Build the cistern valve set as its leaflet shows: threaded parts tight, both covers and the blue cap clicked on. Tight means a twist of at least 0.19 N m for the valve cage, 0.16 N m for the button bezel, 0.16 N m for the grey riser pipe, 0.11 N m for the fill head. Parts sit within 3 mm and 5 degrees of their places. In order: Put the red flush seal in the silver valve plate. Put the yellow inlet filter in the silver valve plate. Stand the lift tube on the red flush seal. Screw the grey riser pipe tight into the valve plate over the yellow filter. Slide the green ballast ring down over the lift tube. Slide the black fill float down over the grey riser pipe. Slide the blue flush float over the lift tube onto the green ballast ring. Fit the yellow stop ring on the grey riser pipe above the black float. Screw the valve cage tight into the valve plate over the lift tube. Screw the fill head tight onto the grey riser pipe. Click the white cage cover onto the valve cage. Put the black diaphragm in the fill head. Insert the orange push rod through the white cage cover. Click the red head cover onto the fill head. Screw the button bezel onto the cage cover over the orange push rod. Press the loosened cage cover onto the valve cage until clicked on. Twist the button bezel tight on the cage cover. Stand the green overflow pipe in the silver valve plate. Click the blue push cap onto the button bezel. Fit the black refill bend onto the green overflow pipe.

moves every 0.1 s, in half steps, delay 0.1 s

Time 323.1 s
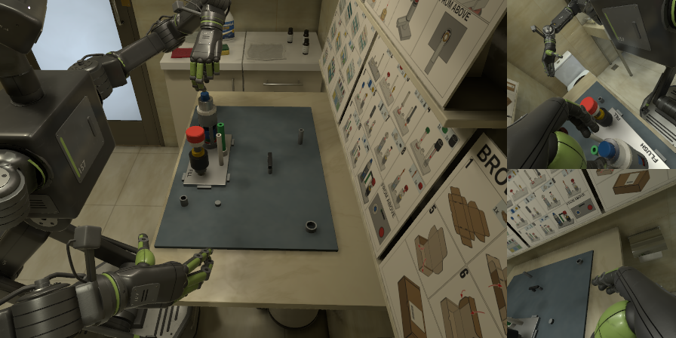C542 R465625335501545589596523487096t515488623i521606624m504606625r487607622l472604602e368604276 L464612462498600500521500598034t515478624i524429625m506428625r490460566l479461559e427604530

B501547500
L500502513 B501550500
B500545500
B500535500
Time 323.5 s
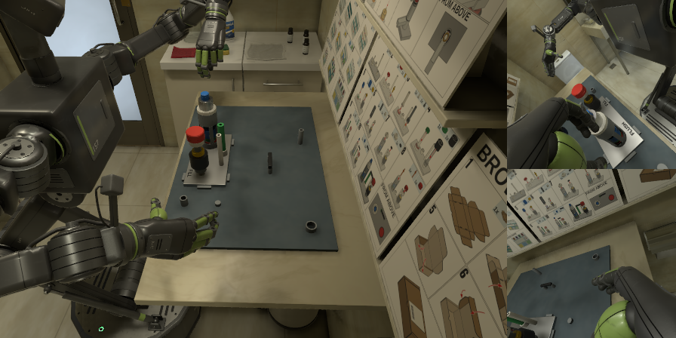C542 R466624359501546589596523487096t515488623i521606624m504606625r487607622l472604602e369604297 L465613486498600499520502598034t515478624i524429625m506428625r490460566l479461560e428604551

B500519500
hold
hold
hold
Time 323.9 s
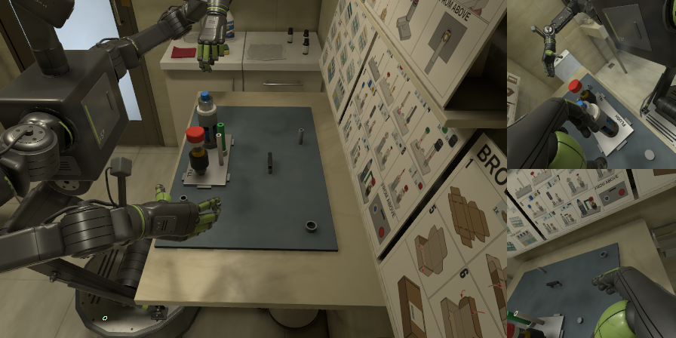C542 R466625362501545589596523487096t515488623i521606624m504606625r487607622l472604602e369604302 L465612489498600499521501598034t515478624i524429625m506428625r490460566l479461560e429604555

hold
hold
hold
hold
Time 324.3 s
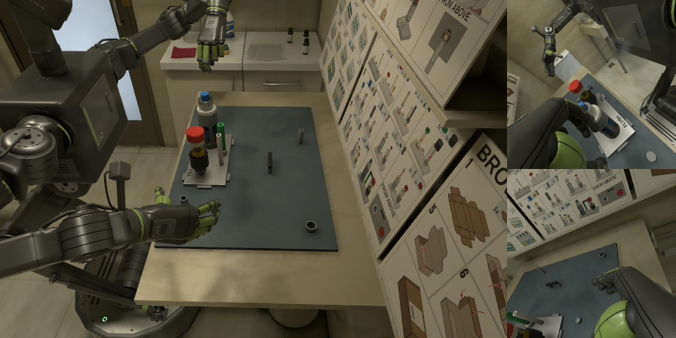C542 R466625363501546589596523487096t515488623i521606624m504606625r487607622l472604602e369604301 L465612489498600499521501598034t515478624i524429625m506428625r490460566l479461560e428604556

hold
hold
hold
L505504494500492500500t500497500i500501500m500501500
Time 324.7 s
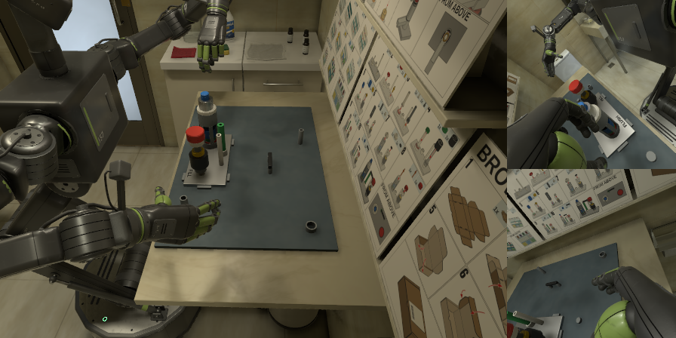C542 R466625362501545589596523487096t515488623i521606624m504606625r487607622l472604602e369604301 L465612489498600499521501598034t515478624i524429625m506428625r490460566l479461560e428604556

L514512486500484500500t501491498i499504499m500504499r500500498l500500498
L525520472500474500500t500496500i500502500m500502500r500500499l500501500
L535528459500464500500t500502500i500500501m500500501r500501500
L545536447498452499500i500498501m500499501r500500501l500500501
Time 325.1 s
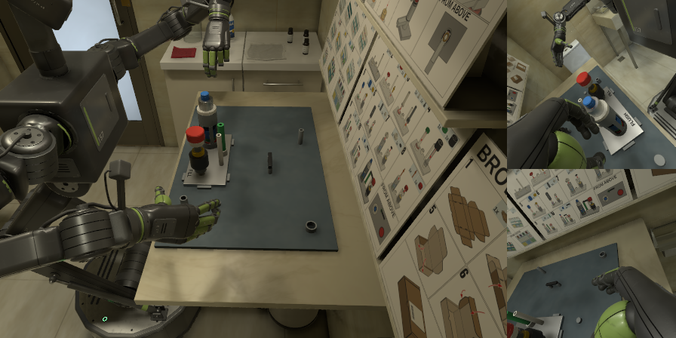C542 R466625362501546589596523487096t515488623i521606624m504606625r487607622l472604602e369604301 L470617483498600499502501600027t515473624i524431625m506430625r490460565l479461559e429605555

L553542437500442497500
L557546433501438498500
L558548431501438498500
L558548431500436497500e537494470
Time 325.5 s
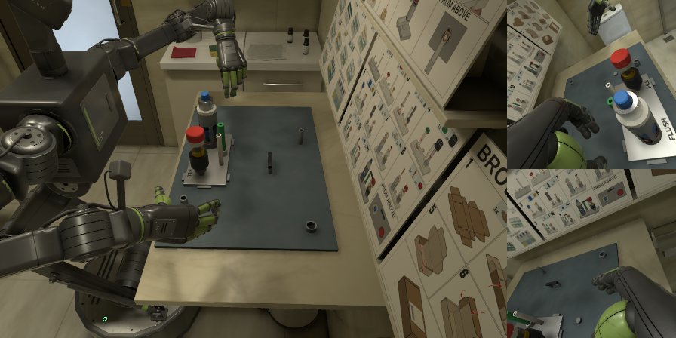C542 R466625362501546589596523487096t515488623i521606624m504606625r487607622l472604602e369604301 L482627469499600500458500591032t515477624i523430626m506430626r490460566l478461560e435605550

L558548431500436497500e545486457
L559546430500436497500
L561548431500436497500
L560546432500436497500
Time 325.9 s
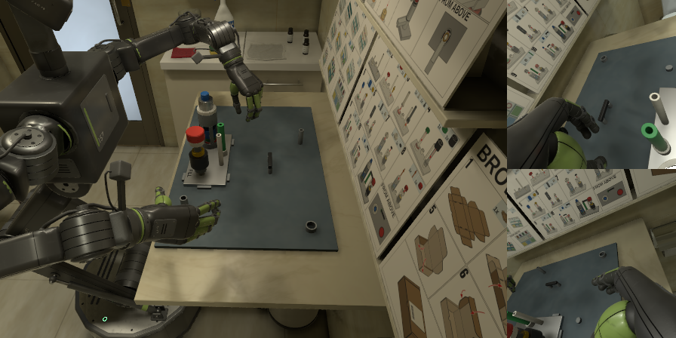C542 R466625362501545589596523487096t515488623i521606624m504606625r487607622l472604602e369604301 L495638453500600500421500561032t515477624i523430626m506430626r490460566l478461560e447603539

L558546434501438498500
L555542439501442498500
L547538445501448498500
L535536459501458498500
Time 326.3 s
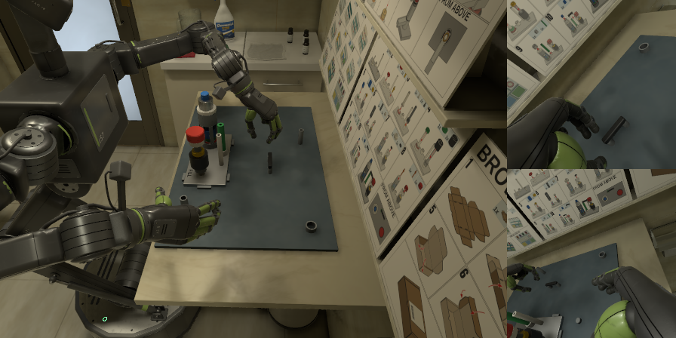C542 R466625362501545589596523487096t515488623i521606624m504606625r487607622l472604602e369604301 L507647439500600500403500523032t515477624i523430626m506430626r490460566l478461560e459604519

L524532473501466498500
L512526489500476497500
L504520498501484498500
L500510500500492500500
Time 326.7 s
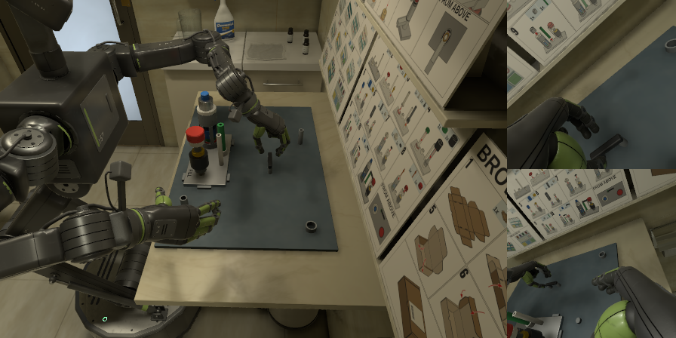C542 R466625362501545589596523487096t515488623i521606624m504606625r487607622l472604602e369604301 L511654435500600501400500504032t515477624i523430626m506430625r490460566l478461560e462607511

L499500502
hold
hold
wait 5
L497510500t500495501i500506500m500505500
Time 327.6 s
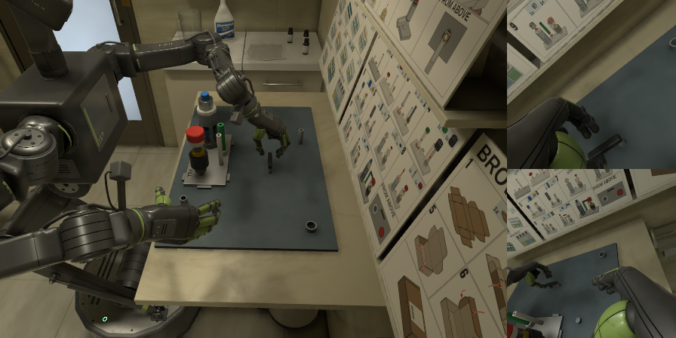C542 R466625362501545589596523487096t515488623i521606624m504606625r487607622l472604602e369604301 L511654435500600501400500503032t515477624i523430626m506430625r490460566l478461560e462607510

L498524499e500504500
L498528499t500495500i500506500m500505500e500506500
L497522500t500494500i500506500m500506500e501514498
L496512502t500494500i500506500m500505500e500510500
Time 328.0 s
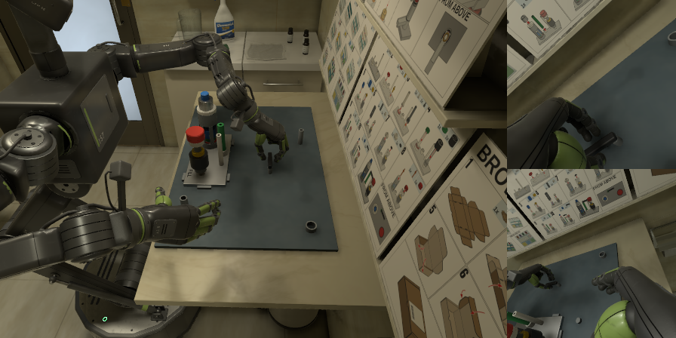C542 R466625362501545589596523487096t515488623i521606624m504606625r487607622l472604602e369604301 L511660435500600501400500503020t515471625i523437626m506436626r490460566l478461560e462609510

L499500502498500499500i500506500m500506500
Lt500495500i500507500m500506500
Lt500494500i500507500m500506500
Lt500498499i500502499m500506499
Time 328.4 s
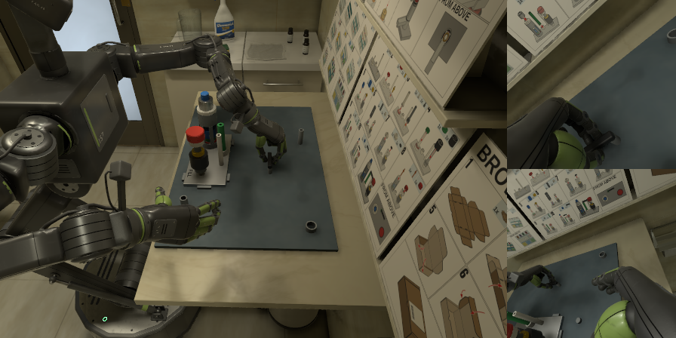C542 R466625362501545589596523487096t515488623i521606624m504606625r487607622l472604602e369604301 L511660435501600500400501503009t515467625i524443627m506442626r490460566l478461560e462610510

Lt500495498i499504498m500502498
Lt501489496i499506497m500504497r500500498l501500498
Lt502483494i498509497m500506496r500500497
L496498502l501499497
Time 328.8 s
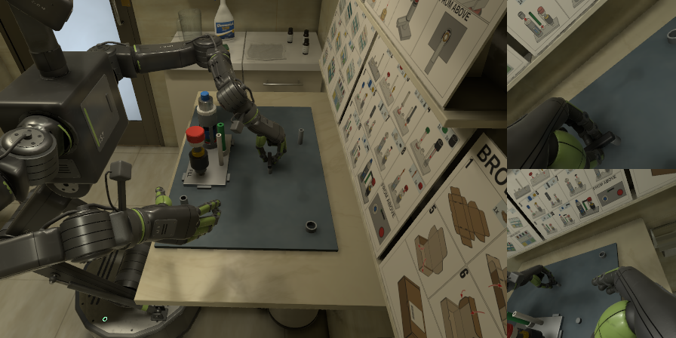C542 R466625362501545589596523487096t515488623i521606624m504606625r487607622l472604602e369604301 L511660435500600500400500503008t515466624i524443626m506443625r490460565l479461559e462610510

Lr500500497
L499496502r500500497l501500498
L499484502l500500498
L496466502r500500497l500500498
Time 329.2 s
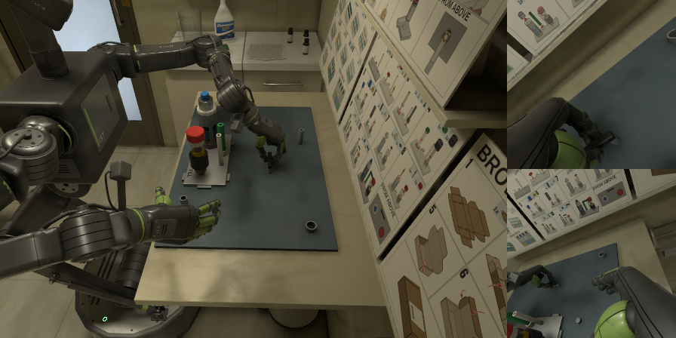C542 R466625362501545589596523487096t515488623i521606624m504606625r487607622l472604602e369604301 L511659435500600500400500503007t515465624i524443626m507443625r490460561l479460555e462609510

L489444504
L478432505r500499497l500499498
L456430510
L435436514e489460520
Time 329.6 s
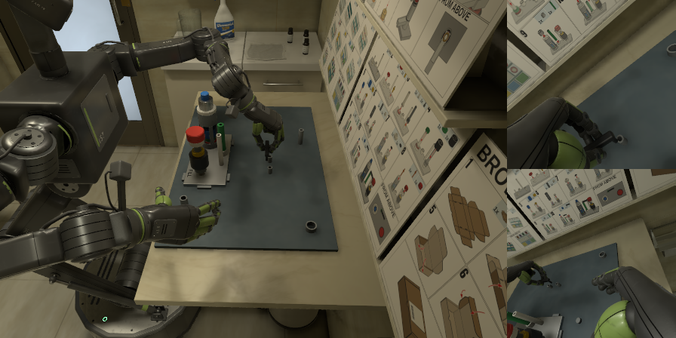C542 R466625362501545589596523487096t515488623i521606624m504606625r487607622l472604602e369604301 L506646436501600500400501503007t515465624i524443626m507443625r490459558l478459553e461603512

L423440515r500499498l500499498e488460521
L418444516e488464518
L418446516
L421448516r499499499
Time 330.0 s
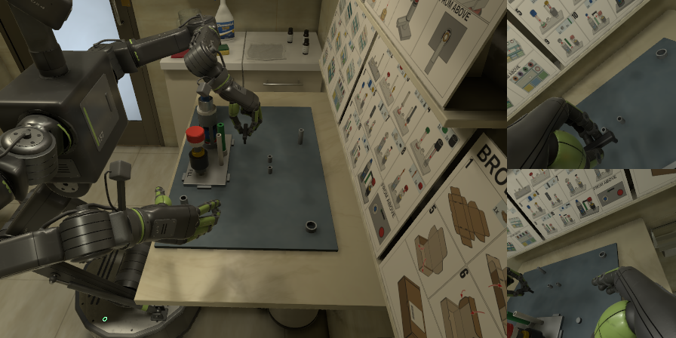C542 R466625362501545589596523487096t515488623i521606624m504606625r487607622l472604602e369604301 L489634439501600500400501503007t515465624i524443626m507443625r490458556l478458551e458595517

L426454515
L436466513502500501500
L458490510
L479510506
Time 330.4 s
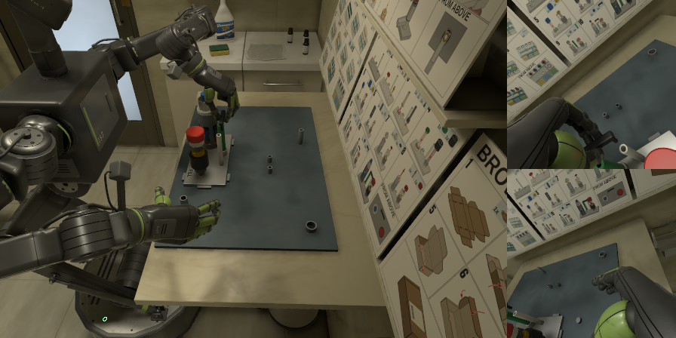C542 R466625362501545589596523487096t515488623i521606624m504606625r487607622l472604602e369604301 L476627441502600500400502503007t515465624i524443626m507443625r489458556l478458551e456591518

L492514504
hold
hold
hold
L498500499497500500500
